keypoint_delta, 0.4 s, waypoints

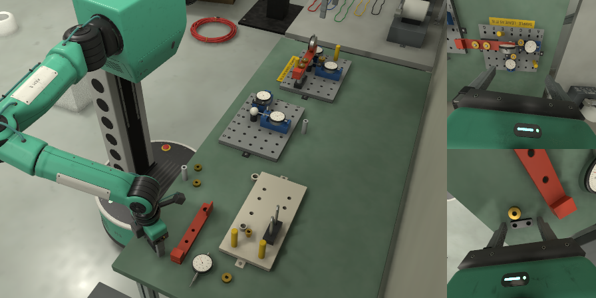R -195 1014 652, 0 100 0, 62 0 -79, 66. L 391 755 1498, 0 100 0, 53 0 85, 110. Base. Camera 1028, 0 71 71, 100 0 0

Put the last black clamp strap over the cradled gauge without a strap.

R500500500516500480483500522 L500500500500500500500500500 B500500500
